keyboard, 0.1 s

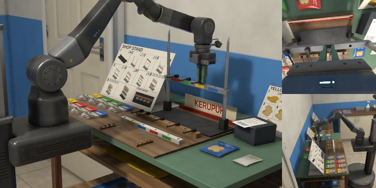R 259 414 1791, 1 100 0, 63 -1 -78, 14. Base. Camera 617, 0 26 97, 100 -1 0

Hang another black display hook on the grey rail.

> f1 z14
